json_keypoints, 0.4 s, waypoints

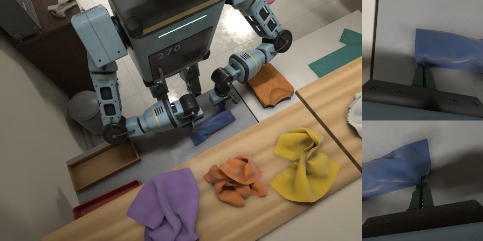R 269 -62 30, 5 0 -100, -1 -100 0, 4. L 261 117 32, 20 0 -98, -1 -100 0, 3. Base. Camera 610 -234 1045, -35 13 -93, 47 88 -6
{"right": {"points": [263.0, -61.8, 149.6, 268.7, -50.4, 29.7, 268.5, -74.3, 29.8]}, "left": {"points": [237.0, 117.7, 149.6, 261.3, 105.5, 32.1, 261.5, 128.7, 32.1]}, "base": [0.0, 0.0, 0.000]}

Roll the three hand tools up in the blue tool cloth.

{"right": {"points": [268.6, -61.1, 167.1, 274.8, -49.5, 47.2, 274.6, -73.9, 47.3]}, "left": {"points": [243.1, 116.3, 166.9, 267.2, 104.3, 49.4, 267.7, 128.1, 49.5]}, "base": [-0.4, 0.0, 0.000]}
